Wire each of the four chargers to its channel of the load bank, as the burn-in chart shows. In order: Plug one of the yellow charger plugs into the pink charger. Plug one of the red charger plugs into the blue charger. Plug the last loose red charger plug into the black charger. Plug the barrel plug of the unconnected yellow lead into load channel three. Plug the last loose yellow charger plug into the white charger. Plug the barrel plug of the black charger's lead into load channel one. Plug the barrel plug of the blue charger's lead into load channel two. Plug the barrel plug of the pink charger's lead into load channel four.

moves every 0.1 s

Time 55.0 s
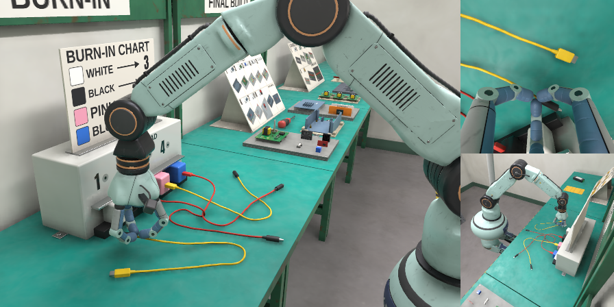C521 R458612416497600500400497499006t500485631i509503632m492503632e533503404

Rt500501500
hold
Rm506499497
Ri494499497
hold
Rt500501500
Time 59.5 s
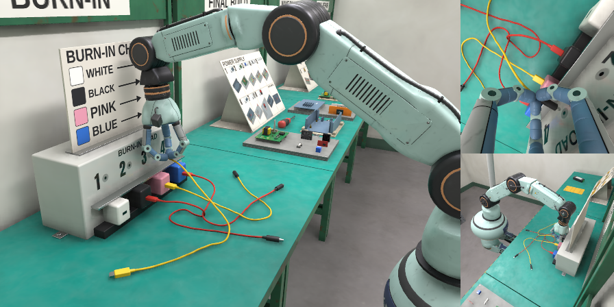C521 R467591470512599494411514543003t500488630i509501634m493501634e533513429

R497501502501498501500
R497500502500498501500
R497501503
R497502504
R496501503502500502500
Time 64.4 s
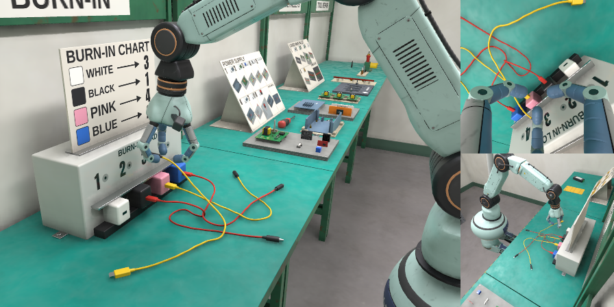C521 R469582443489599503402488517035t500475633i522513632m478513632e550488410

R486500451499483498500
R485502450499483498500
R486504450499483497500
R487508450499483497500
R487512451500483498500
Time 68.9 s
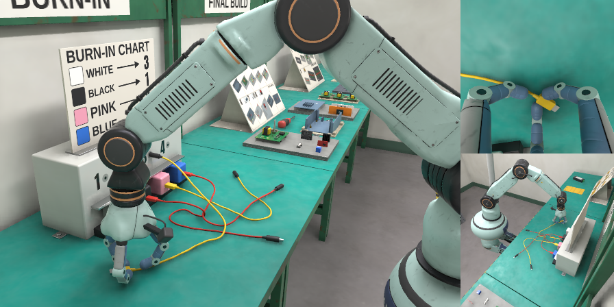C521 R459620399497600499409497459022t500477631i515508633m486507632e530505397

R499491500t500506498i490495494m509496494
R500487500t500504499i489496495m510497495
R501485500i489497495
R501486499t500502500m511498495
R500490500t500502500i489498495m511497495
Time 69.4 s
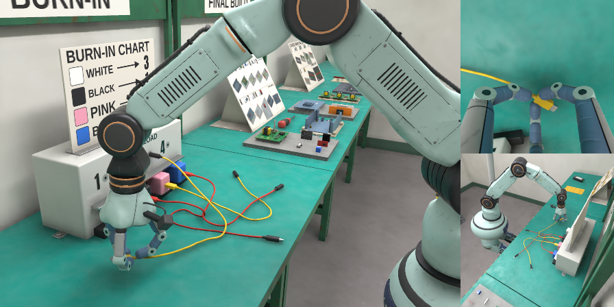C521 R459613399497600499409496459015t500482630i513504632m486504632e533502397

R499493500t500503500
Ri489497495m512497494
Rt500503499i488497494
Rm513497493
Rt500504499
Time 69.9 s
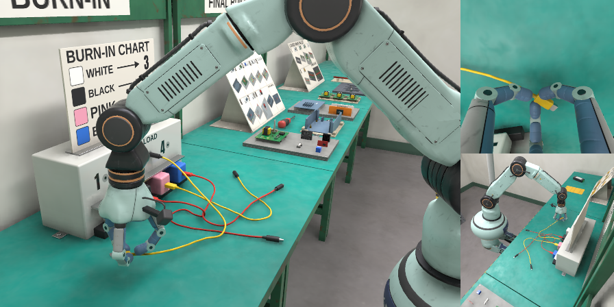C521 R459612399497600499409496459014t500483631i513504633m486504634e534501397

Rt500504498
hold
Ri487496493m513496492
hold
hold
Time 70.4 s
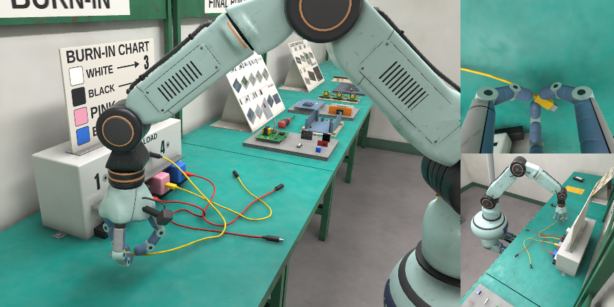C521 R459612399497600499409496459014t500484631i513504633m486504634e534501397

R500496501
R501491502500502500500
R503485506502507499500
R505482511503512497500
R507483516504519495500
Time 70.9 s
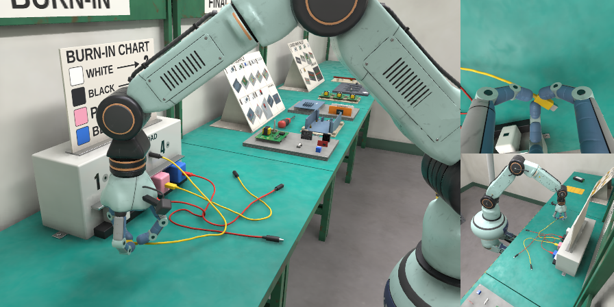C521 R460606402498600501405499468014t500484631i513504633m486504634e536499397

R510487521505524494500
R511493525505528493500
R511498528505529492500
R511505528504529491500
R510511527504528491500
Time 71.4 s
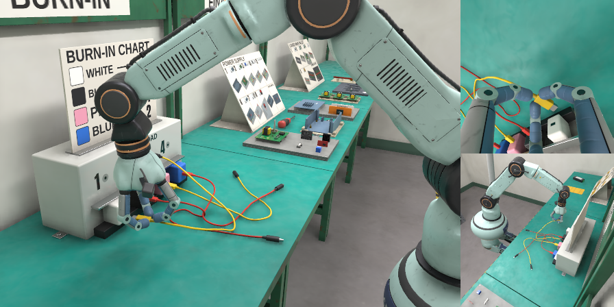C521 R467603416515599506403513520014t500484631i513504633m486504634e534501402

R505517526503525492500
R498518524501520494500
R488514520500512496500
R481508515
R480504510
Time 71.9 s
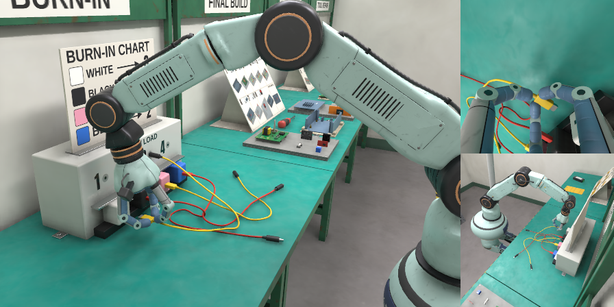C521 R464610427526597502415522549014t500484631i513504633m486504634e525514409

R483501507
R489500505
R493500503
R496500502
hold
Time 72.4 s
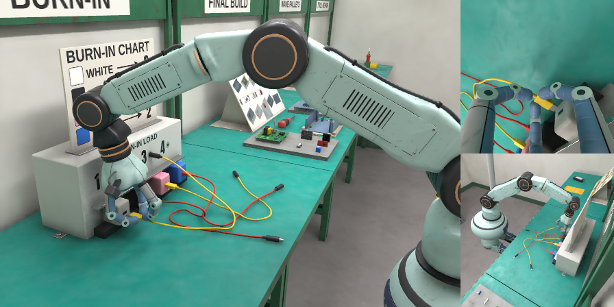C521 R458610430526597502415522548014t500484631i513504633m486504634e522520410

R500500500
hold
hold
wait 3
R499499500498500501500
R498498500497500501500
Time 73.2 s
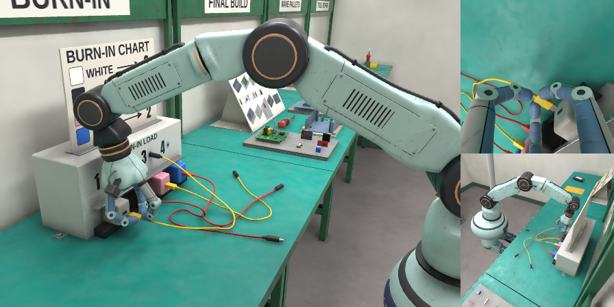C521 R458610430525597500415522548014t500484631i513504633m486504634e522520411

R498497500497499500500
R498498500497499500500
R497500502
R496502504
R495502503
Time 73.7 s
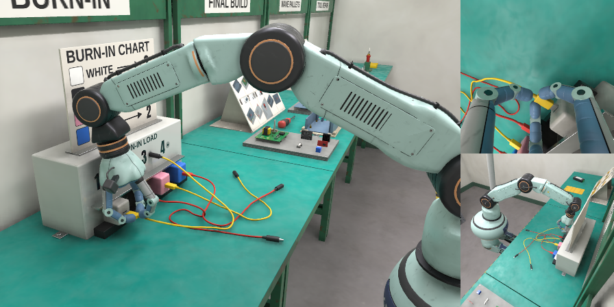C521 R456610431525597498415523546014t500483631i513504633m486504634e521522412

R495500502
hold
R498499501500500501500
hold
hold
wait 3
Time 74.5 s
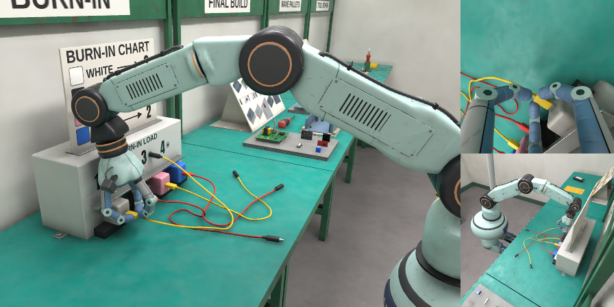C521 R456610431524597497414523546014t500483631i513503634m486503634e521523412

R496500501
R494500502501500501500
R493499503
R493499503
R493500503500500501500
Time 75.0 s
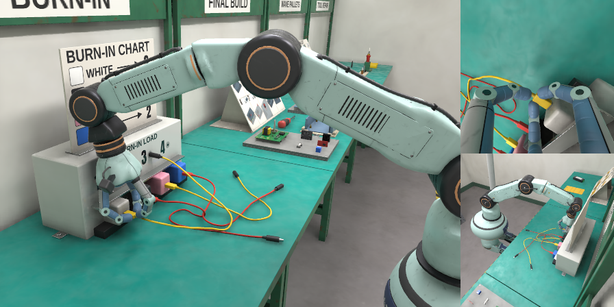C521 R454610432524597498414522547015t500481632i513502634m486502634e520525413

R493499503
R494499503501500501500
hold
R496498501500500501500
R498498500
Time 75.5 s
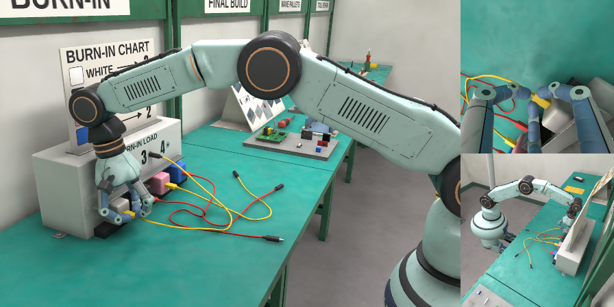C521 R453610432523597499414521547015t500480632i513501634m486501634e520525413

R501499499
R502499499
R501499499
hold
hold
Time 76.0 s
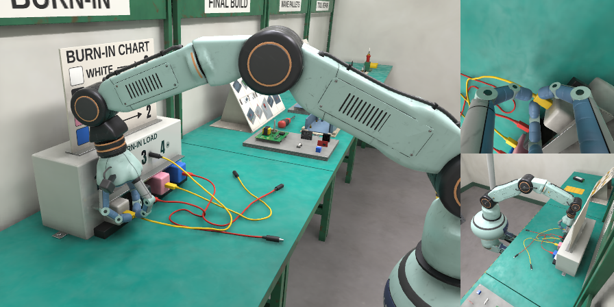C521 R454610432523597499414521547014t500483632i513503634m486503634e521523412

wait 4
R501499499t500504498i489497493m512497493
Rt500501499i496501496m505501496
Rt500496501i504506498m497505498
R501499499t500494501i507507498m495507498
R503494499t500494502i507507499m495507499
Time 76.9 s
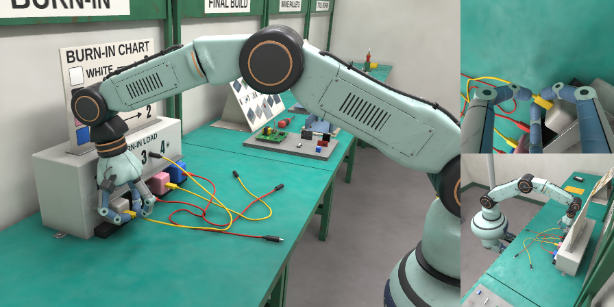C521 R454609432523597499414521547021t500480632i515508632m483507633e521523412

R505490498t500497501i504504500m496506500
R510484495m499502500
R517479493500501500500
R527476492500507500500
R534476491500514501500
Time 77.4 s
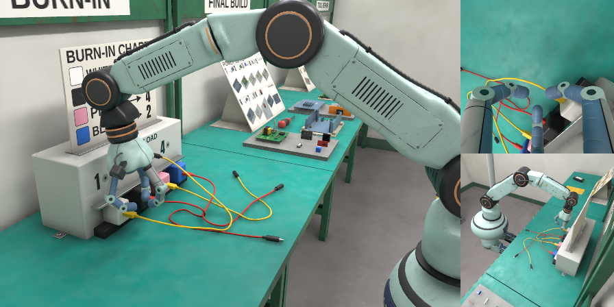C521 R461601429522598498415520549029t500477633i519511632m480512632e528510410

R535475494500524502500
R533474498501534502500
R530477500501538502500
R529480500502538502500
R529483500502538502500
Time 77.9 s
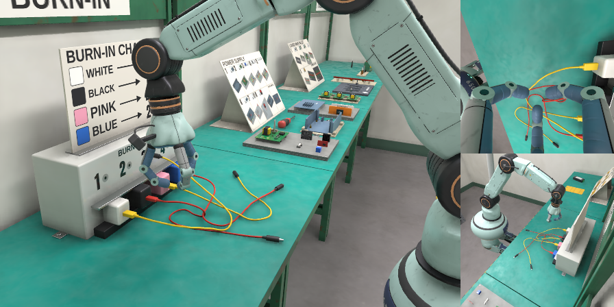C521 R480587426512599490460515590029t500477633i519511632m481511632e548490407

R529487500502537501500
R529490501503538501500
R528493501503538501500
R528496500503538500500
R528498500503538500500
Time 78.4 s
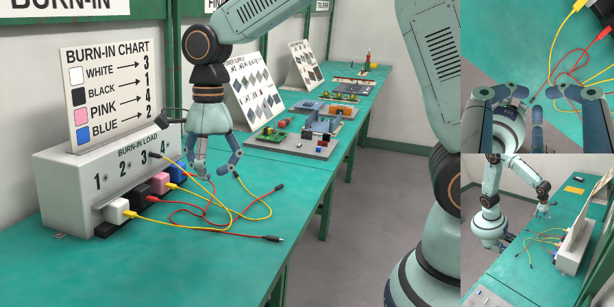C521 R496582426502599489530510595029t500477633i519511632m481511632e565479403

R528501500504538499500
R528502499504537498500
R528503499503537498500
R528504500503538498500
R528507501503538498500
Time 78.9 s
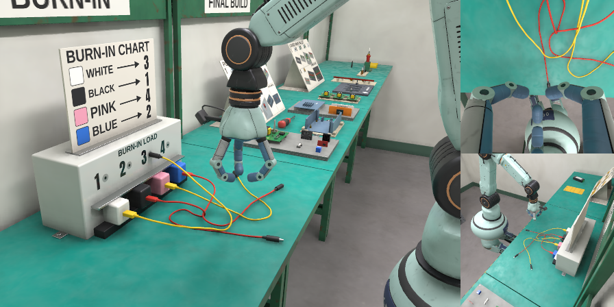C521 R511584426498600496586503551029t500477633i519511632m481511632e579474398

R527509501502537497500
R527515500502538496500
R526522499502536497500
R522531499501529497500
R515536500501520498500
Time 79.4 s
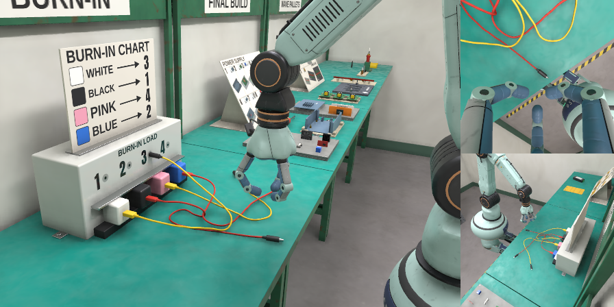C521 R526594426502600499599498487029t500477633i519511632m481511632e581473397

R508534500501512499500
R503528500500506499500
R501520500
R500513501
R500506500
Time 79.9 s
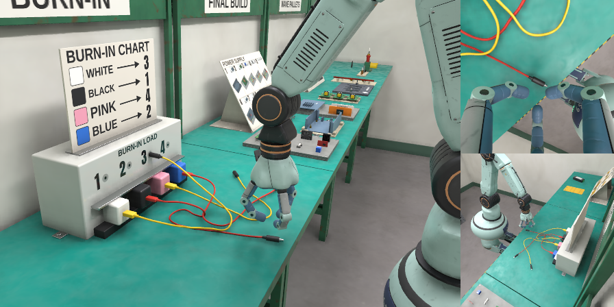C521 R528608426504600499597496475029t500477633i519511632m481511632e572477401

hold
hold
hold
hold
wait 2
R498503502
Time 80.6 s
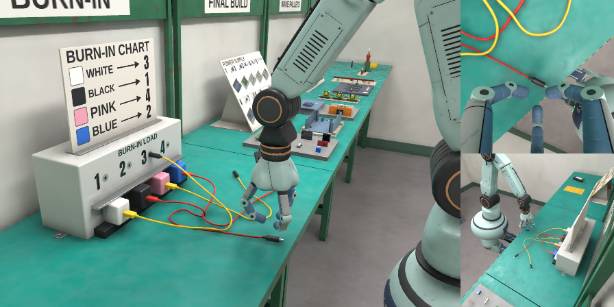C521 R528609426504600499597496475029t500477633i519511632m481511632e571477401

R495506503
R491510504
R489515505
R490517504501500501500
R494516502
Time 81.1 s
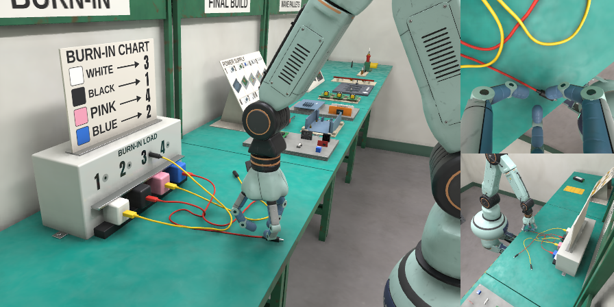C521 R523616428503600500597497475029t500477633i519511632m481511632e563480405

R498514501
R501512501
R501508501
R501505500
Rt500500501
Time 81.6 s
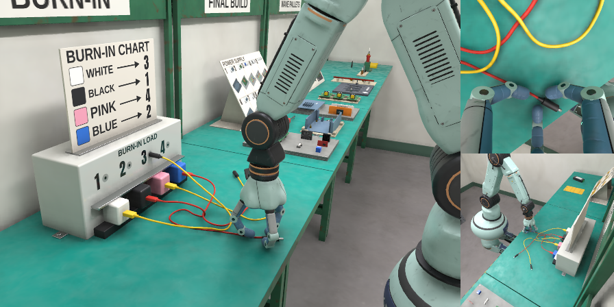C521 R522620429502600500597498475029t500478631i519511632m481511632e559482406

hold
hold
R502504500t500499501i496498500m504497500
R502505500
Rt500498502i496498500
Ri496497500m504498500
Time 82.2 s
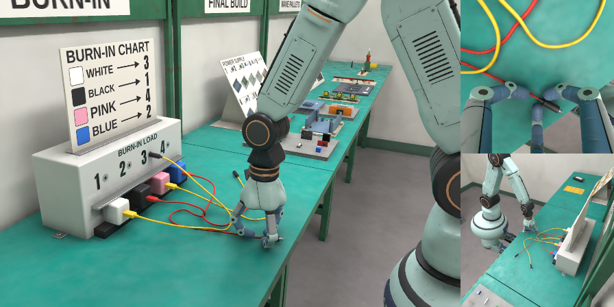C521 R522620429502600500597498475023t500478630i516509632m484509632e559483407

Ri496497500m504498500
Ri496497500m504498500
R502503500i496498500m504498500
R502502500i496498500m504498500
R502501500i496498500m504498500
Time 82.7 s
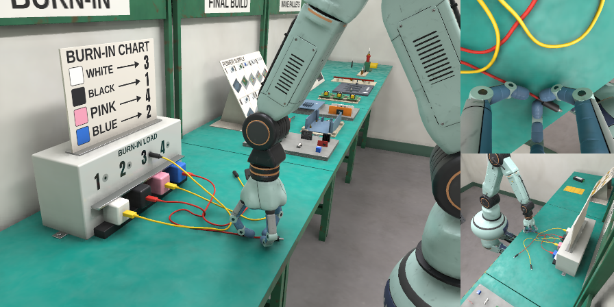C521 R523620429502600500597498475016t500478631i511506633m489506633e559482406

R501500501i495498500m505497500
R501500501i495498500m505497500
R501499500i495498499m506498499
R501496500t500503500i497499497m504499497
R501494500t500506499i493497495m507497495
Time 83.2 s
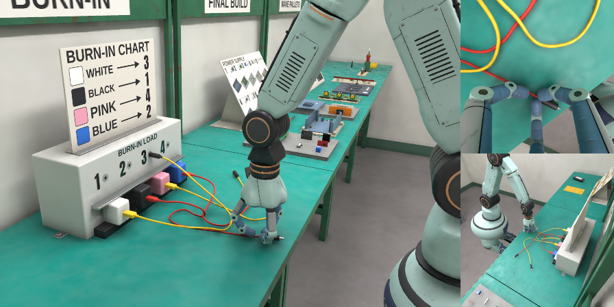C521 R523619429503600500597497475011t500478632i509504634m492503634e560482406

R500491500
R500488500
R500487500t500503499i493498496m507498496
R500488500i493498496
R499490500t500502500
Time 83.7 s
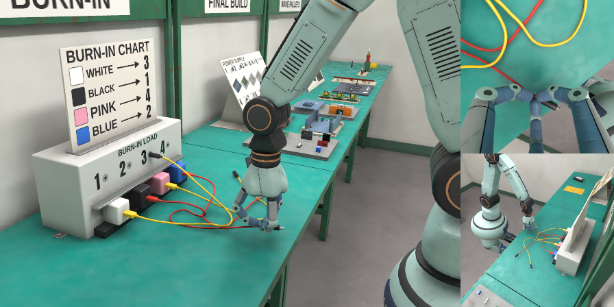C521 R523613429503600500597497475006t500484631i508502633m492501633e565479404

R500494500m507499496
R499497500i492498496
Rt500501500m508499496
R500500500
hold
Rt500501500m508498496
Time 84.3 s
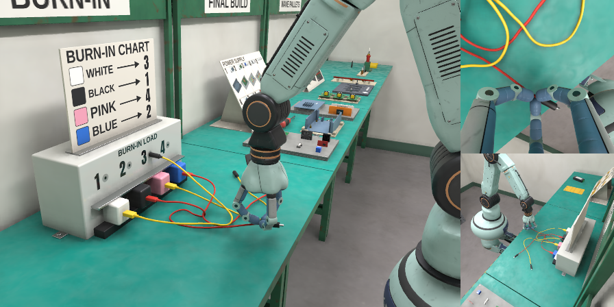C521 R523611429503600500597497475005t500485631i508502633m492501633e566479403

hold
hold
Ri491498495m509499495
hold
hold
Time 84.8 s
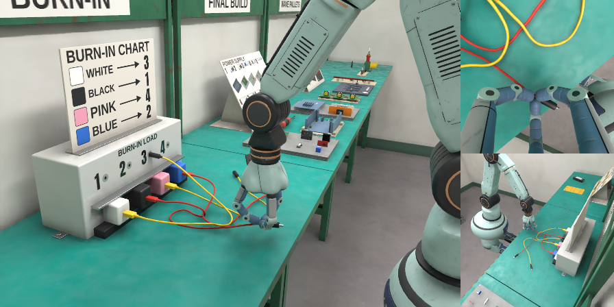C521 R523611429503600500597497475004t500486631i508501634m492501634e566479403

R500495500t500501499
R499489500500499500500
R498482500500496500500t500501500
R495477500500492500500i491498495m509499495
R489473500500484500500
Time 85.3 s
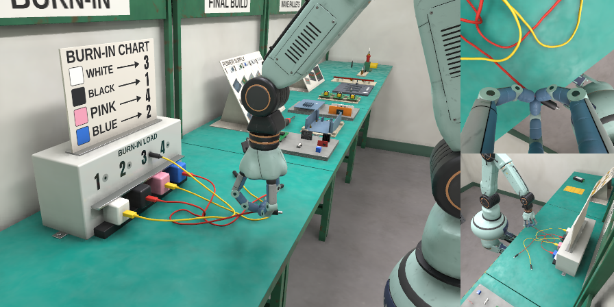C521 R521602429503600500599498485003t500487631i508501634m492500634e571477401

R482473499500476501500
R479477499499471501500m509499495
R478481500499468501500
R478486500500468501500t500501500
R478488500500468501500
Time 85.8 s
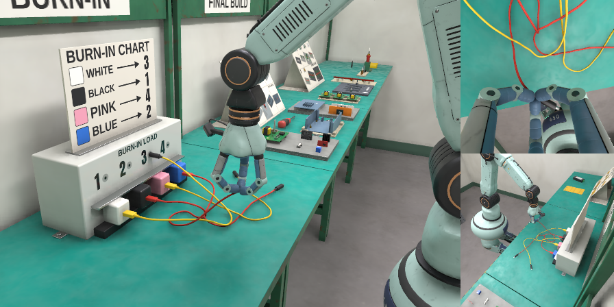C521 R511592429501600501594499535003t500487631i508501634m492500634e573476400

R477490500499467501500
R477493500499468501500i490498495
R477495500499468501500
R477497499499468501500m510498495
R477499499499468501500
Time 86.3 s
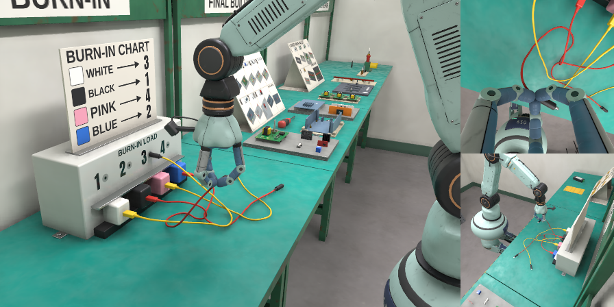C521 R498588428500600499555501583003t500487631i507501634m492500634e566479402

R477500500499468500500
R477500500499468500500t500501500i490498494
R478500500499469501500
R477500499499467501500
R477500499499468500500
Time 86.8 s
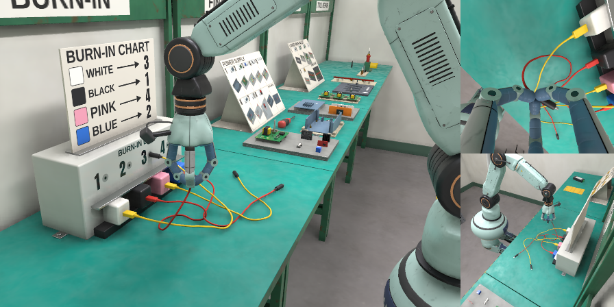C521 R484588428501600497490503599002t500488631i507501635m492500635e557484405

R477501499499469500500
R476502500499468500500
R476502500499467500500
R477502500499467500500
R476502500499468499500
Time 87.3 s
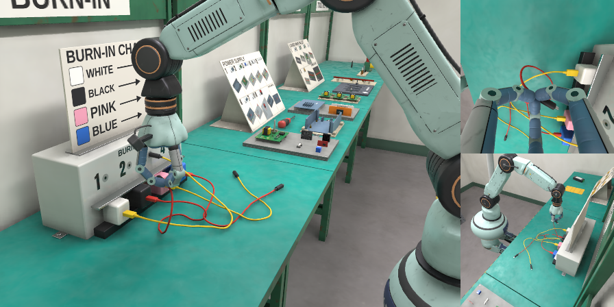C521 R471589428504600496435505575002t500488631i507501635m492500635e546491407

R476502499499469499500
R474503501499472500500m511499494
R474504503500476500500
R474505506500484500500
R475505509500493500500t500501499
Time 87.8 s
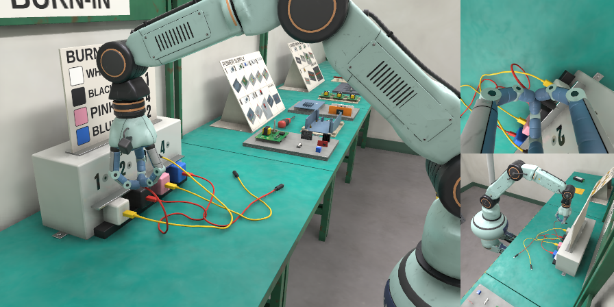C521 R457591430506600498409507542002t500488631i508501635m493500635e534502409

R479503510
R483502508
R488501505
R492501504
hold
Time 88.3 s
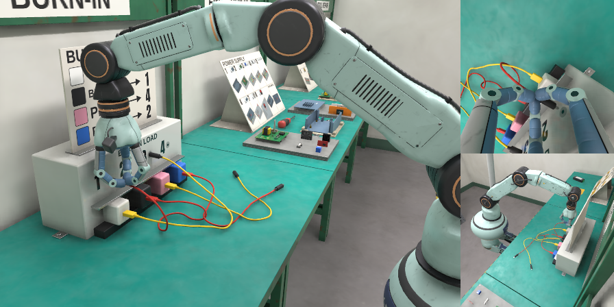C521 R450592434507600498409507541002t500488631i508501635m493500635e528511412

hold
hold
hold
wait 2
R499499500500498501500
R499498500500497502500
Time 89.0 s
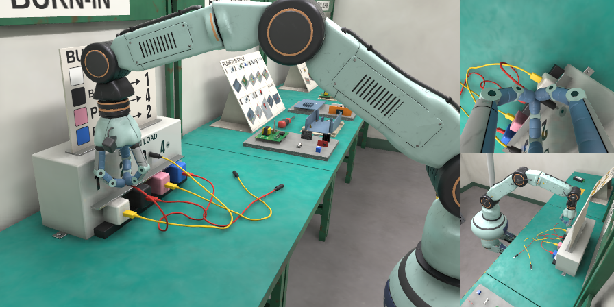C521 R450591434506600498409506540002t500488631i508501635m493500635e528511412

R500498500500497501500
R500498500500498501500
hold
hold
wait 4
R498500501
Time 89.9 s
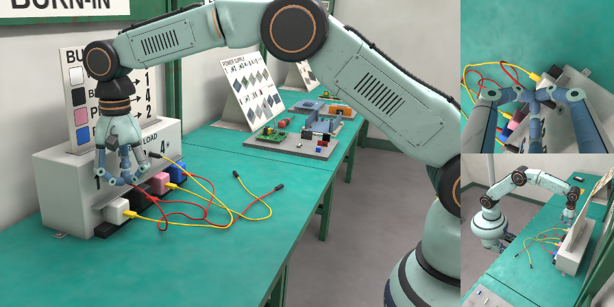C521 R449591434504600498407504537002t500488631i508501635m493500635e529510412

R497500501500500499500
R497502502
R496502503
R496501503501500502500
R495500503501501504500
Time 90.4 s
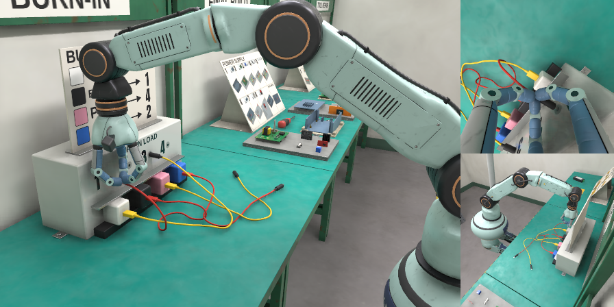C521 R448591435505600498407505537002t500488631i508500635m493500635e527512413

Rm510499494
R498500501
hold
hold
hold
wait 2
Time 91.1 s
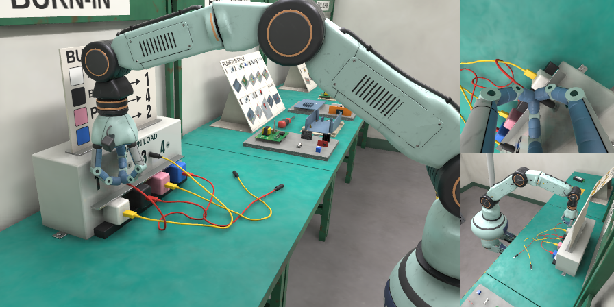C521 R447591436502600499408502538003t500487631i508499634m493498634e528511413

R497500502502501504500
R495499503503502507500
R494498502504503509500
R493499503504503509500
R493499503503502507500
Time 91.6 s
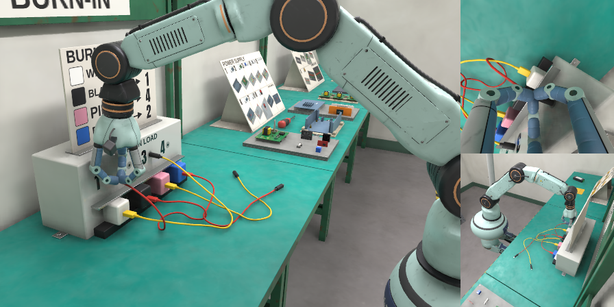C521 R445591436489599505410488542004t500486631i508497634m493497634e532506411

R493499503502501505500
R493499503
hold
R496499501
R499499500
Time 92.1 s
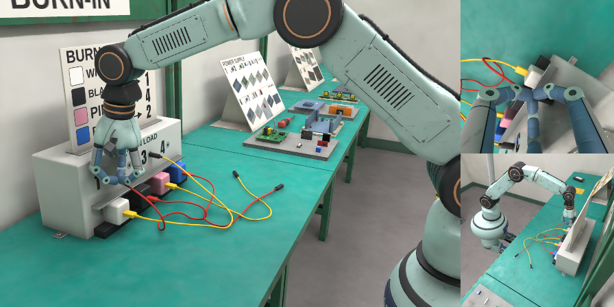C521 R445591437487599506410485542005t500485631i508496634m492496634e533504410

R501499499
R503499498
R503499498
hold
hold
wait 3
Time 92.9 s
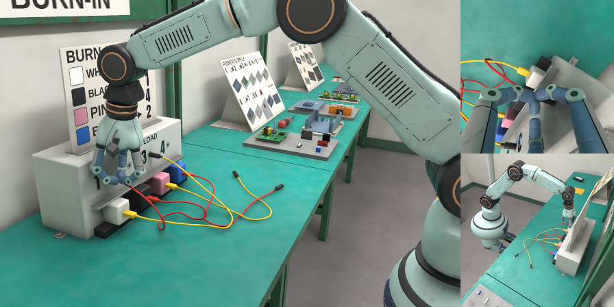C521 R446591436486599506410485542002t500488631i508500635m492500635e534503410

hold
R501499499i492499494m508499494
Rt500496501i500503497m500503497
R501499499t500491502i509508497m491509497
R501498499t500489503i512510498m488510498
R503494499t500490502i511510499m489510499
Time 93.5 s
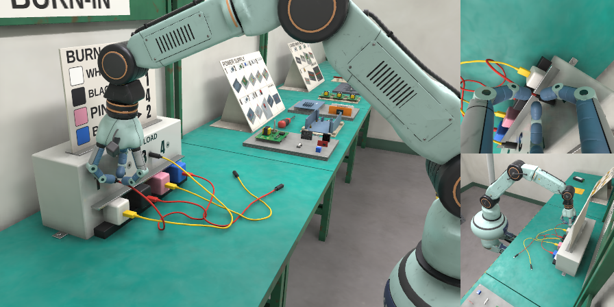C521 R446590436486599506410485542021t500479633i516508632m484508632e534502410

R505491498t500496500i506505500m494505500
R510484496
R516480494500501500500t500501500
R526481494500504500500
R536484497500508499500
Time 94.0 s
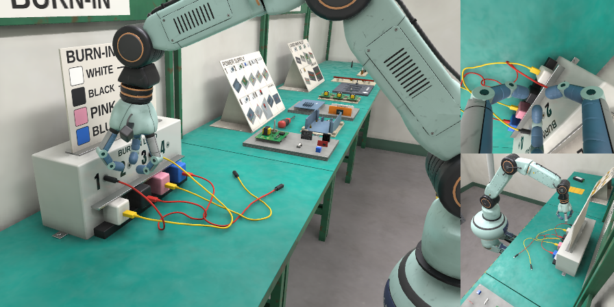C521 R456582433486599507412484546029t500477633i519511632m480511632e543494407

R542492510500516499500
R544499523499523498500
R543503529498526498500
R543504531498527498500
R545503531499528498500
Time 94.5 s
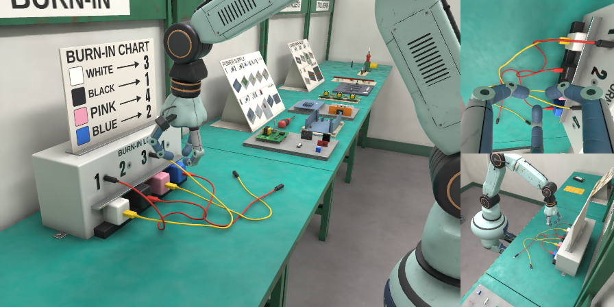C521 R480582446492599509441488580029t500478633i519511632m480511632e557484407

R544502530499528498500
R544501531499528498500
R543501532499527498500
R543502532498527499500
R542503532498528499500
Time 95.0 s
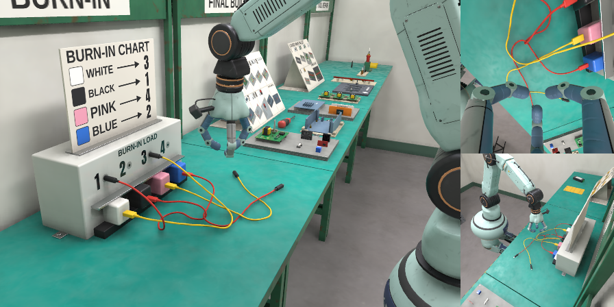C521 R503582461498600509484491598029t500478633i519511632m480511632e565480409

R542505533499528499500
R540507532499527499500
R542509532499527499500
R543511531499527500500
R540518529499525500500
